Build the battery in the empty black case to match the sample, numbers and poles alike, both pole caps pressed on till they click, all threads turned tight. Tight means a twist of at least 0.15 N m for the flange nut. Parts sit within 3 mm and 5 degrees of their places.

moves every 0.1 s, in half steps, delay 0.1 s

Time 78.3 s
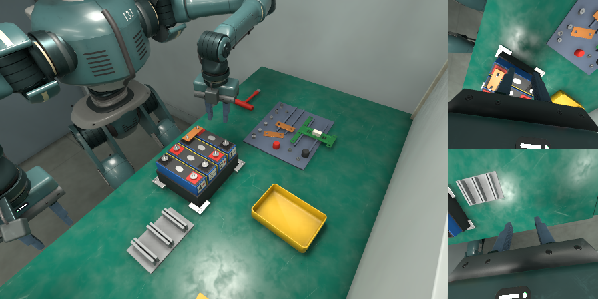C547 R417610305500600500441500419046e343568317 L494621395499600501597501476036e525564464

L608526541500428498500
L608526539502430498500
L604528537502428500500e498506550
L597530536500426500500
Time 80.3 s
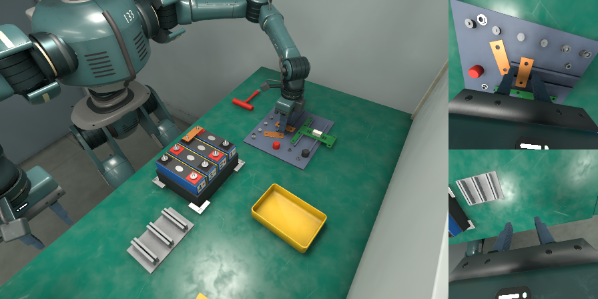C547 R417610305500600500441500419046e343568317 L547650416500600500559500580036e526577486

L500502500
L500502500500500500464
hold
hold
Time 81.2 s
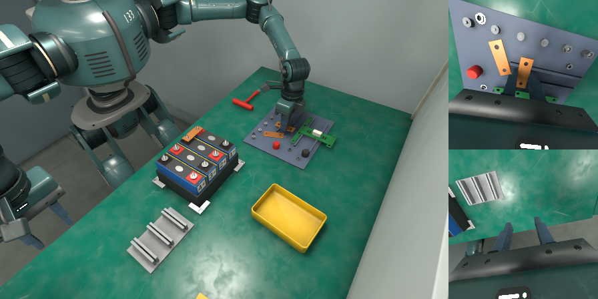C547 R417610305500600500441500419046e343568317 L547651415500600500559500580023e526577485

L470440472500518500500e503472486
L448444456500534500500e504474472
L433450441500552500500e503480462
L424456434500562500500e502480450
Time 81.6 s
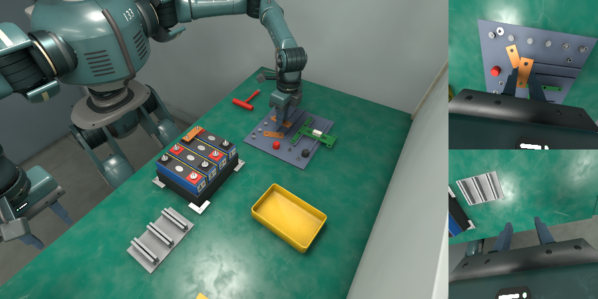C547 R417609305500600500441500419046e343567317 L541639410500600500570500572023e526572483

L418458429500564500500
L416462429500562502500
L416462429500564502500
L418462429500562500500
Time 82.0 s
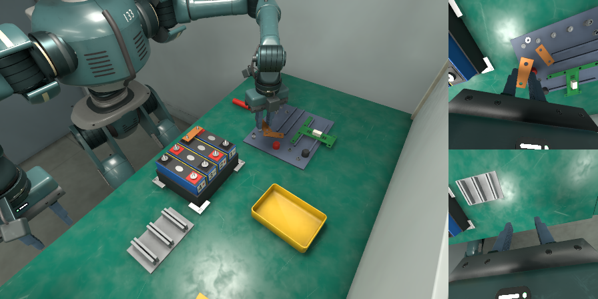C547 R417610305500600500441500419046e343568317 L523630394500600500595499531023e526568469

L416462427498562500500
L416464427498562502500
L418466429500564502500
L420472432500564500500
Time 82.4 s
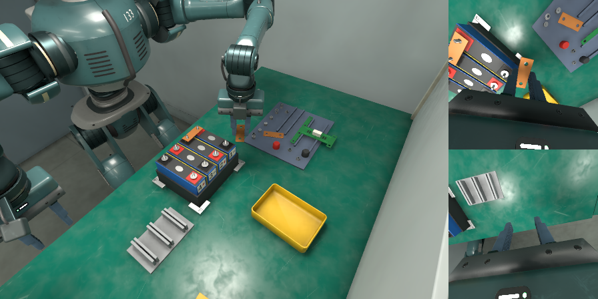C547 R417610305500600500441500419046e343568317 L504621378500600500598500482023e523565451

L427482438498558500500e464488427
L442496451498546500500e467492441
L461514465498528500500
L478528480
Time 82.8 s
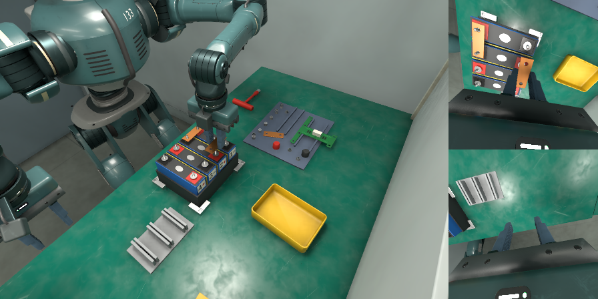C547 R417609305500600500441500419046e343568317 L490617366500600501584500446023e515563435

L489520491
L498506498500500500500
hold
hold
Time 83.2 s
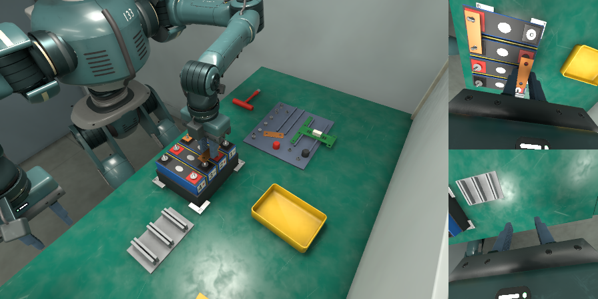C547 R417610305500600500441500419046e343568317 L485621362500600500579500439023e513565432

hold
hold
L500500502
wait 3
L502510500500500500507
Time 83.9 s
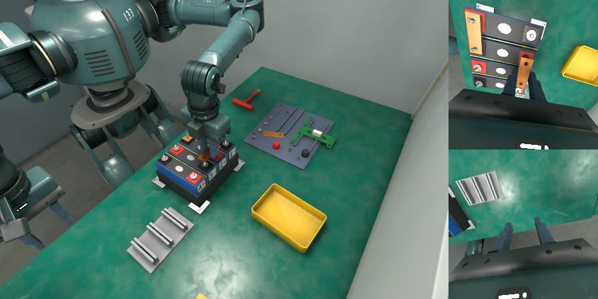C547 R417610305500600500441500419046e343568317 L485621362500600500579500439023e513565432

L502520502
L500524502
L500520502
L500518500
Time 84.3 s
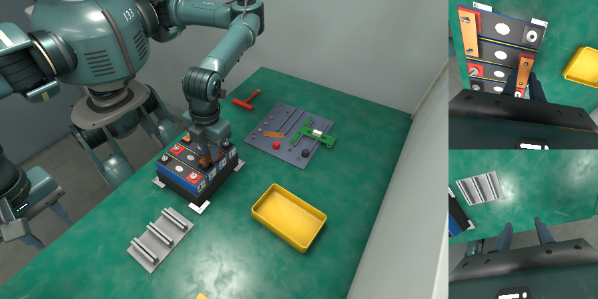C547 R417610305500600500441500419046e343568317 L486625362500600500579500439023e514567432

L500516500
L500510500
hold
hold
L500504502500500500510
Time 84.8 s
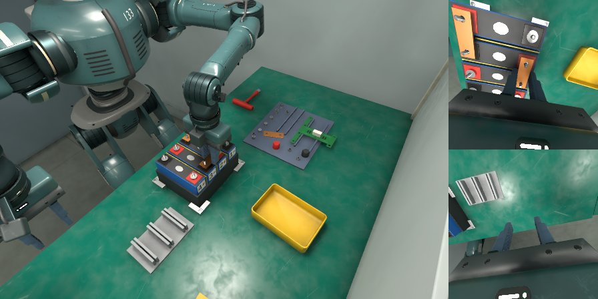C547 R417610305500600500441500419046e343568317 L486628362501600500579500439023e514568432

L500504502500500500509
L500502500
hold
L502486500
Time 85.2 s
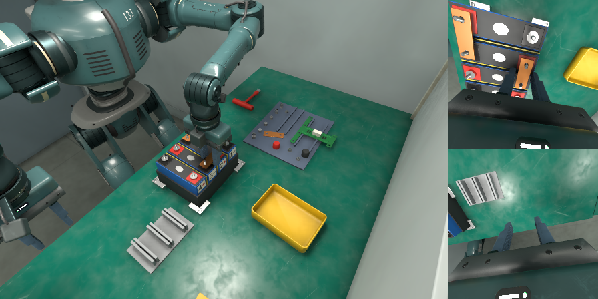C547 R417610305500600500441500419046e343568317 L486628363501600500579500439032e514568432

L504462504
L518456519500494500504
L539468539500484500500
L550484548500466502500
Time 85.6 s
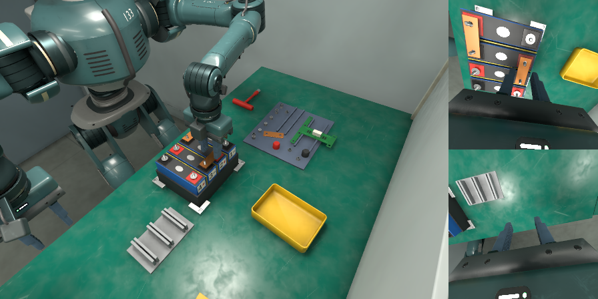C547 R417610305500600500441500419046e343568317 L486623363501600500580499439032e515565435

L546494542500444502500
L541500539502432500500
L542504541502428500500
L546506546502428500500
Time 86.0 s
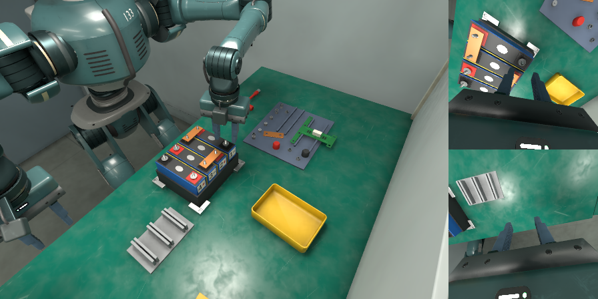C547 R417610305500600500441500419046e343568317 L496620373500600499595500468036e521564446

L552508550502428500500
L557510553502428500500
L557512555502428500500
L555516554500426500500e511502563
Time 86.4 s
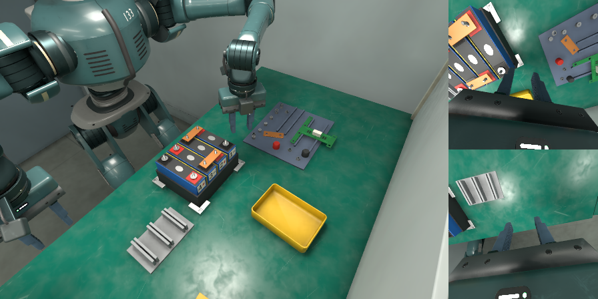C547 R417610305500600500441500419046e343568317 L509622385500600500596500529036e525565459

L550518550500428500500e506498552
L548518546502430500500e504500550
L544520542502428500500e504510542
L542524541502430498500e502510542
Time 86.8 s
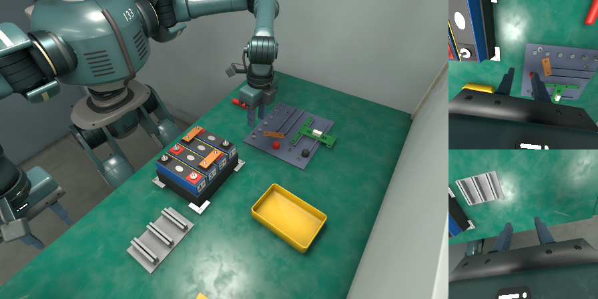C547 R417610305500600500441500419046e343568317 L520625396499600500565500576036e526565472

L539530539502436498500
L539542537500454500500
L539560537500480500500
L531566532
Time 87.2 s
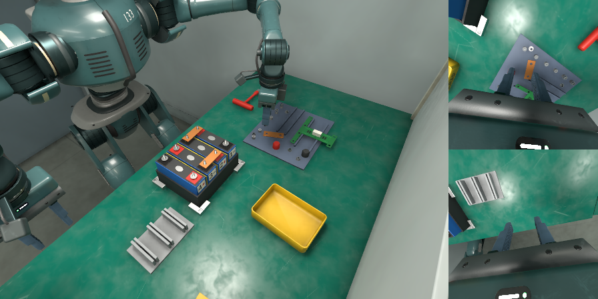C547 R417610305500600500441500419046e343568317 L528631404500600500527500596036e526568480

L515554517
L504532506
L500514500
hold
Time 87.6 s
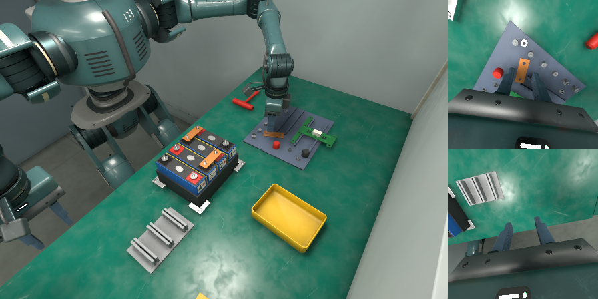C547 R417610305500600500441500419046e343568317 L534643409500600500522500597036e526573483

hold
hold
L500516500
L502532500
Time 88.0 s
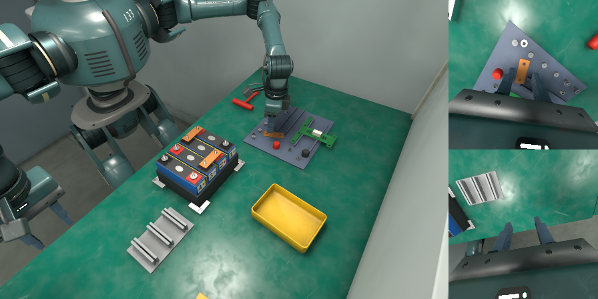C547 R417610305500600500441500419046e343568317 L534644409500600500523500597036e526573483

L502538500
L500532500
L500520500
hold
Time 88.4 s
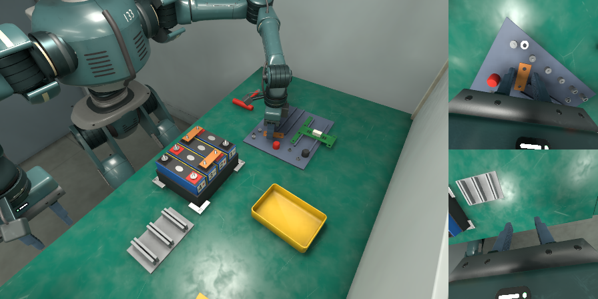C547 R417610305500600500441500419046e343568317 L534652409500600500523500597036e526576481

L500502500
L500500500500500500464
hold
hold
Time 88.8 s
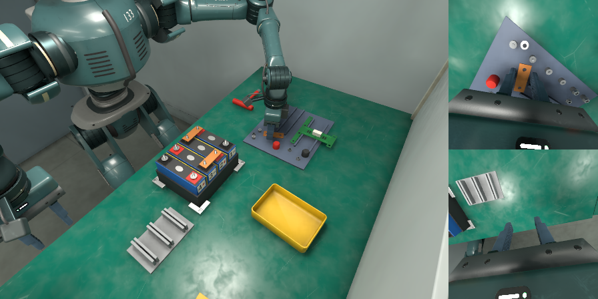C547 R417610305500600500441500419046e343568317 L534653409500600500523500597028e526577481

hold
hold
hold
L498472498
L494442497
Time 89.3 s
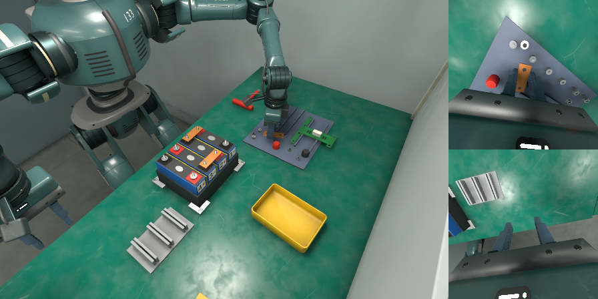C547 R417610305500600500441500419046e343568317 L534653409500600500523500597023e526577481

L475420488
L456410478500502500500e501460488
Re500498500 L445422470500520500500e500460480
L439442467500540502500
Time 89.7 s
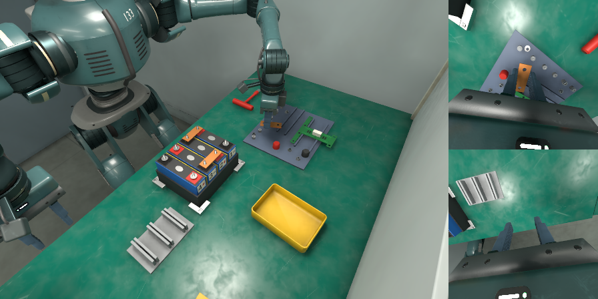C547 R417610305500600500441500419046e343567317 L530639407500600500523500597023e526570481

L437460467500558502500
L435464467500570500500
L429470466500574500500
L425472462500574500500
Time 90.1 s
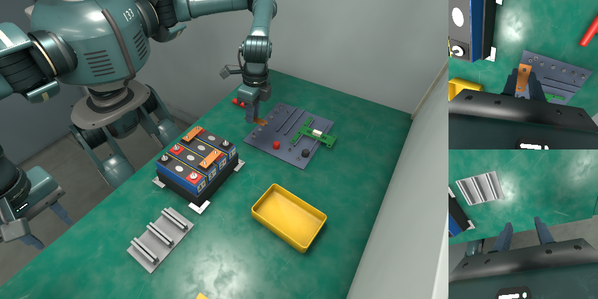C547 R417610305500600500441500419046e343568317 L515626399500600500560500580023e526565474

L418476459498572502500
L412478455498572502500
L412482455500572500500e482484425
L414484455500574500500e478484426
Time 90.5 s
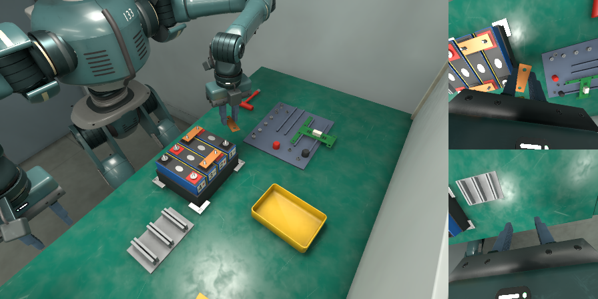C547 R417610305500600500441500419046e343568317 L497620390500600500594500535023e525563460

L420486459498574502500
L427490462498574502500
L433494468498572500500
L437496469500568500500
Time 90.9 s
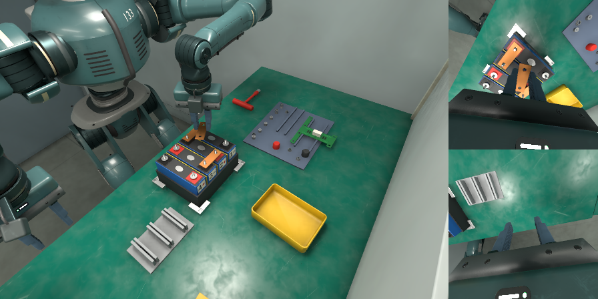C547 R417610305500600500441500419046e343568317 L479617381500600500598500478023e519561444

L435500467500552500500
L433508468500532502500
L448518474498514502500
L466524483498504500500
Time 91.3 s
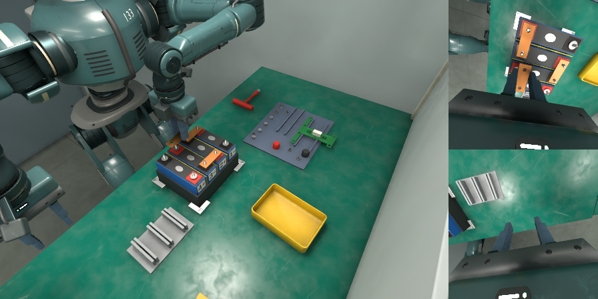C547 R417610305500600500441500419046e343568317 L464618374500600501581500442023e512562432

L485518491
hold
hold
hold
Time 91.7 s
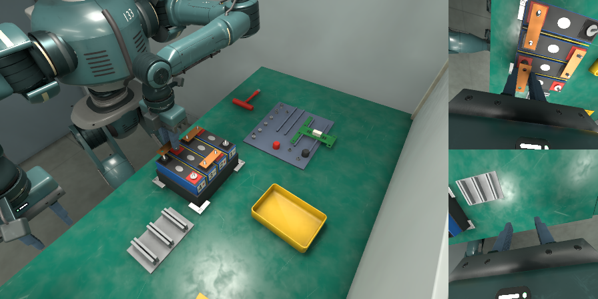C547 R417610305500600500441500419046e343568317 L460621371500600500580500440023e510564428

L500508500502500500507
L502518500502500498500
L502522500502500498500
L500520502
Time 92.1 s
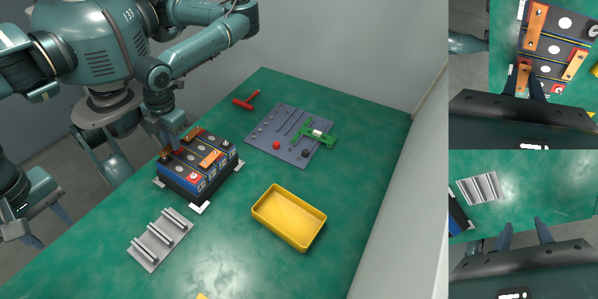C547 R417610305500600500441500419046e343568317 L460624371501600501580500440023e510565427

L500518502
L500516500
hold
hold
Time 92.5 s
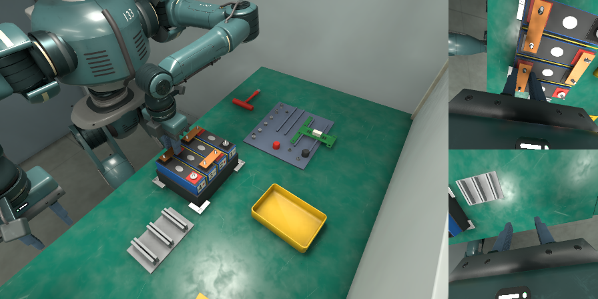C547 R417610305500600500441500419046e343568317 L460628371501600501580500440024e510567427

hold
L500500500500500500510
L500500500500500500509
hold
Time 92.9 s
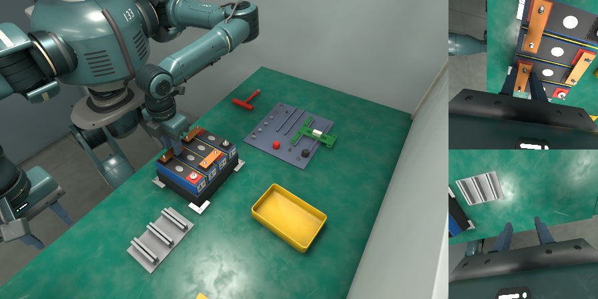C547 R417610305500600500441500419046e343568317 L460628371501600501580500440032e510567427

hold
L502486500
L506464501
L531454509
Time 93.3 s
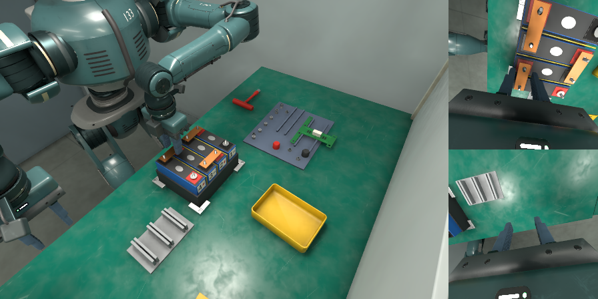C547 R417610305500600500441500419046e343568317 L460625371501600501580500440033e510566427

L570464520
L599478528500486500497
L607494531500458500500
L607504531500442500500
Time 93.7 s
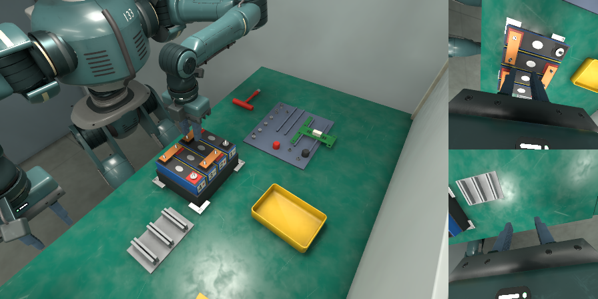C547 R417610305500600500441500419046e343568317 L477618376501600501585500448030e516563437

L609508533500438500500e530498572
L613510533500438500500
L615514532500442500500
L615516534500448500500
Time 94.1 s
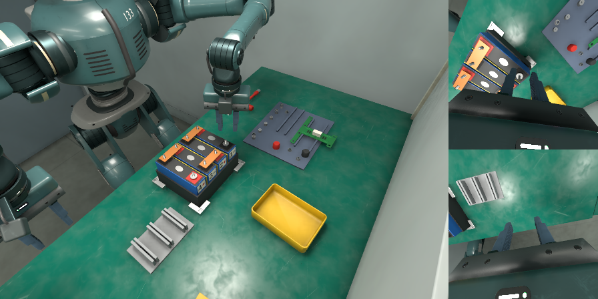C547 R417609305500600500441500419046e343568317 L498620383500600501599500487030e523563454

L615518534502452498500
L615518532502452498500
L615520532500448498500
L615522532500446498500
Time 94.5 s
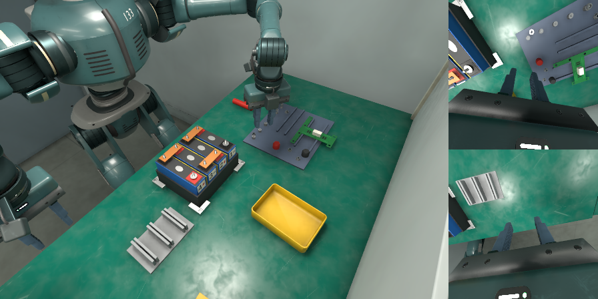C547 R417610305500600500441500419046e343568317 L527624391499600501595500531030e526566465

L615522532500442498500
L611524533500438498500
L607528531500438498500
L601534530500452498500
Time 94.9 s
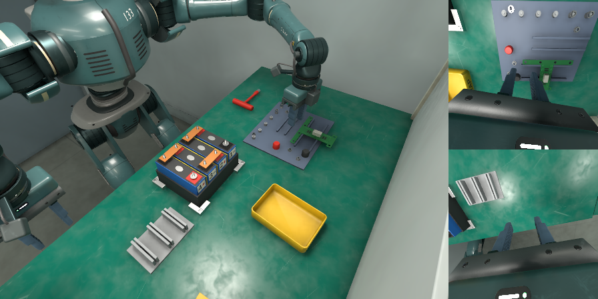C547 R417610305500600500441500419046e343568317 L552629399499600500571500570030e526569469

L595538526500478498500
L574540520
L545538512
L522528504
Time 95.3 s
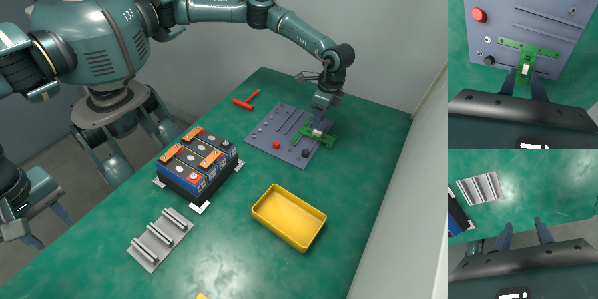C547 R417610305500600500441500419046e343568317 L569637404499600500559500581030e526574465

L508514499
hold
hold
hold
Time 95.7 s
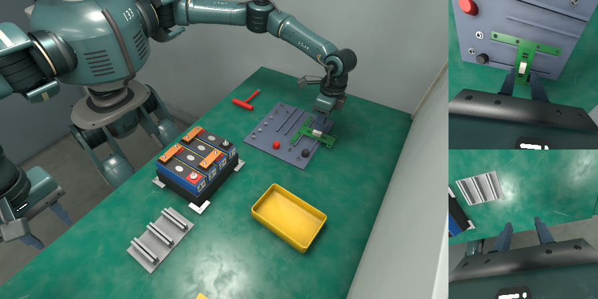C547 R417610305500600500441500419046e343568317 L572640405500600500560500580030e526576463

hold
L498518500
L496536498
L498542498
L500534500500500498500
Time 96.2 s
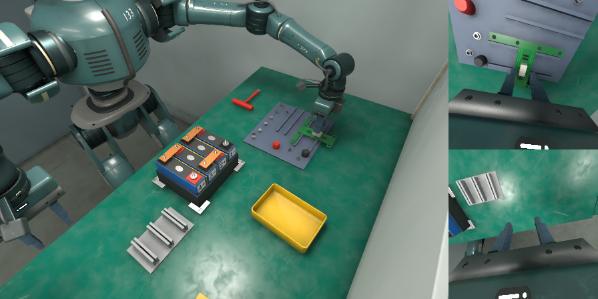C547 R417610305500600500441500419046e343568317 L571644405500600500560500580030e526578463

L500522502
L500508500
L500502500
hold
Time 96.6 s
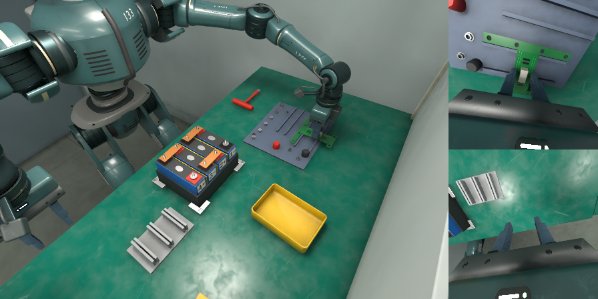C547 R417610305500600500441500419046e343568317 L571649404500600500560500580030e525580463

hold
L500500500500500500470
hold
hold
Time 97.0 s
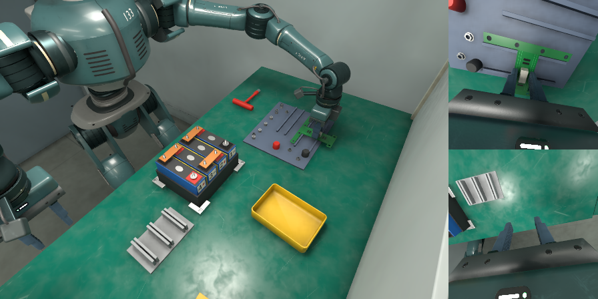C547 R417610305500600500441500419046e343568317 L571650404501600500560500580020e525580463

hold
hold
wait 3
L498472498
L490444497e505466514
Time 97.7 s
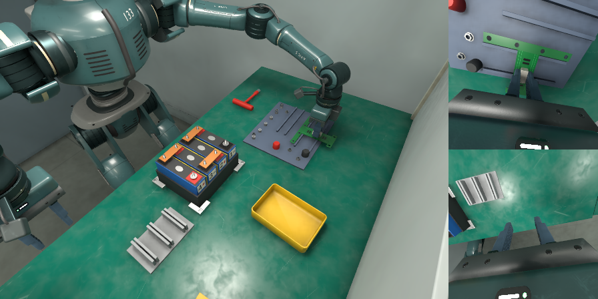C547 R417610305500600500441500419046e343568317 L571650404501600500560500580013e525580463

L465426489e506452524
L438422479500500502500e504456524
L417430471
L403444466
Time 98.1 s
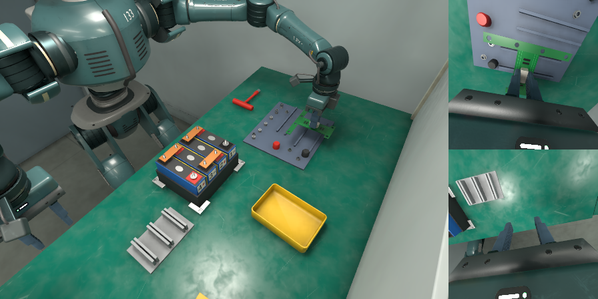C547 R417609305500600500441500419046e343568317 L564635402501600500560499580013e526572467

L396456463
L392464461500500502500
L388472461
L386478461
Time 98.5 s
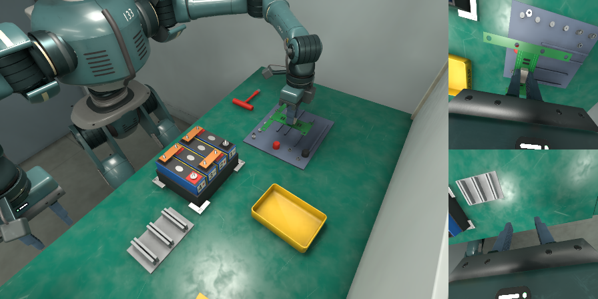C547 R417610305500600500441500419046e343568317 L545625395501600500560499580013e526566468

L388480459
L388484461
L386486461e488486451
L388486461e483482443
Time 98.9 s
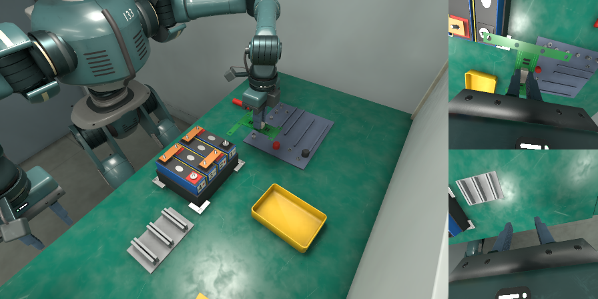C547 R417610305500600500441500419046e343568317 L517620385501600500560499580013e525564460

L388488459e479484438
L388492461
L394496463
L403502466
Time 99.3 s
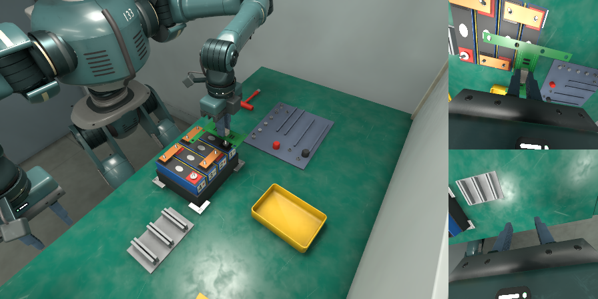C547 R417610305500600500441500419046e343568317 L492618376501600500560499580013e520560446

L430510476
L455518486500502502500
L479514494
hold
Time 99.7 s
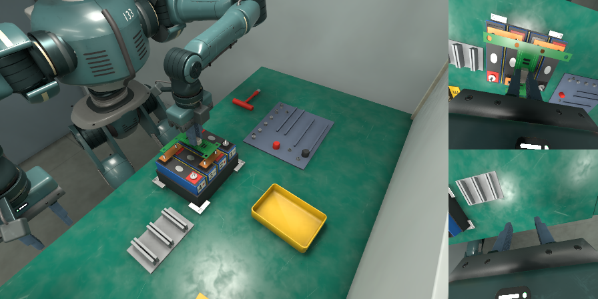C547 R417610305500600500441500419046e343568317 L476620371501600500560500580013e515561435

hold
L502508500500500498507
L502518500
L502520500500500498500
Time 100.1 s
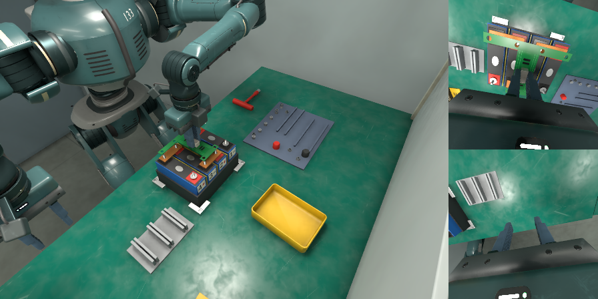C547 R417610305500600500441500419046e343568317 L475621370501600500560500580013e514561435

L500516502
L500516502
L502514500
L502508500
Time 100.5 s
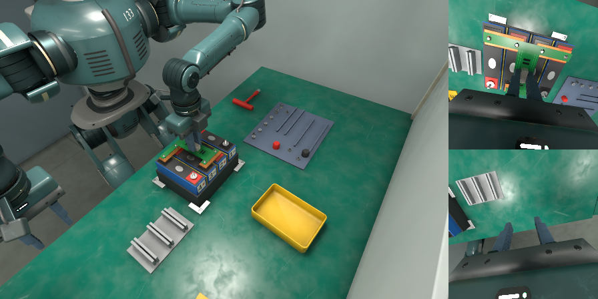C547 R417610305500600500441500419046e343568317 L475625371502600500560499580013e515563434

L500502500
hold
hold
L500500500500500500510
L500500500500500500509
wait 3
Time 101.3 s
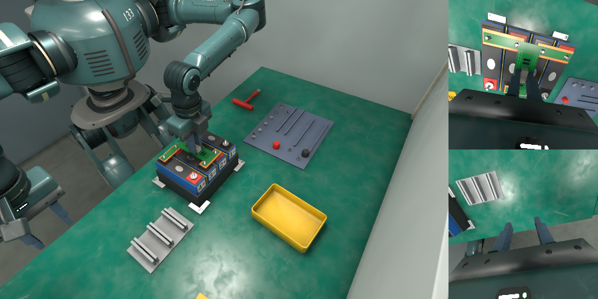C547 R417610305500600500441500419046e343568317 L475626370502600500560499580013e515564434

hold
hold
hold
L502486500
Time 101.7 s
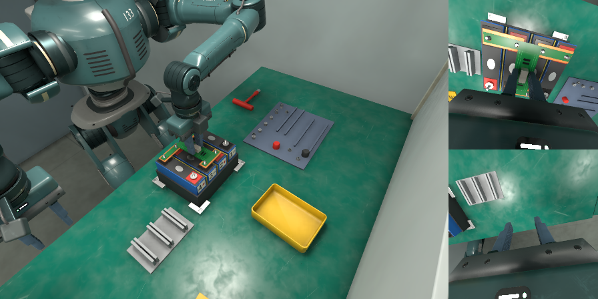C547 R417610305500600500441500419046e343568317 L475626370502600500560499580022e515564434

L504460502
L527452508500496500500
L560464517500488500500
L582484521500468500500
